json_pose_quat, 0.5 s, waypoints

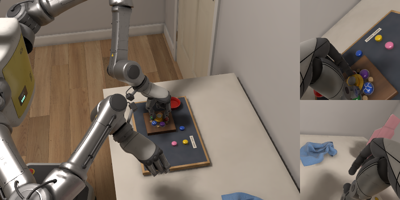R 606 -311 161, 35 -5 -93, 67 -68 29, 9, tips 17 32 122, 18 69 124, 7 47 80, -11 44 71. L 603 14 64, 0 0 -100, -100 -6 0, 11, tips 15 -31 134, 17 -68 135, 7 -48 68, -11 -47 60. Base. Camera 607 -1011 1082, -3 74 -68, 100 2 -2
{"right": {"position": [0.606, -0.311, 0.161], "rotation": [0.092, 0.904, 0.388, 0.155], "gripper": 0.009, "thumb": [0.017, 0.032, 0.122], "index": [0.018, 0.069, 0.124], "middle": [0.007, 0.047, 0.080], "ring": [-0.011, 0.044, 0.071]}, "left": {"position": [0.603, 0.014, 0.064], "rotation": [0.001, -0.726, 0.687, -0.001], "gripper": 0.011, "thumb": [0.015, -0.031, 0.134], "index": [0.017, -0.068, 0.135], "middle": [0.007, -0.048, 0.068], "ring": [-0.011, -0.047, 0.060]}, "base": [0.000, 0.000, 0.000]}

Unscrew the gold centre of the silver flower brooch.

{"right": {"thumb": [0.016, 0.032, 0.122], "index": [0.017, 0.069, 0.124], "middle": [0.006, 0.047, 0.080]}, "left": {"position": [0.603, 0.015, 0.064], "rotation": [0.002, -0.704, 0.710, 0.001], "gripper": 0.013, "thumb": [0.015, -0.030, 0.134], "index": [0.017, -0.069, 0.135]}}
